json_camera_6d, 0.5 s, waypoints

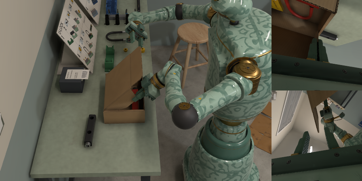R 4 -224 1693, 2 67 -74, 74 49 46, 40. L -2 33 1557, -72 53 46, 8 72 -69, 2. Base. Camera 2058, -1 -74 -67
{"right": {"position": [0.004, -0.224, 1.693], "rotation": [-0.676, 0.556, 0.484, 0.737, 0.495, 0.461], "gripper": 0.040}, "left": {"position": [-0.002, 0.033, 1.557], "rotation": [0.694, 0.460, 0.554, 0.080, 0.716, -0.694], "gripper": 0.002}, "base": [0.000, 0.000, 0.000]}

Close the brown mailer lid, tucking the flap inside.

{"right": {"position": [0.008, -0.198, 1.664], "rotation": [-0.690, 0.547, 0.474, 0.724, 0.505, 0.471], "gripper": 0.040}, "left": {"position": [-0.002, 0.035, 1.557], "rotation": [0.704, 0.448, 0.551, 0.080, 0.721, -0.688], "gripper": 0.000}, "base": [0.000, 0.000, 0.000]}
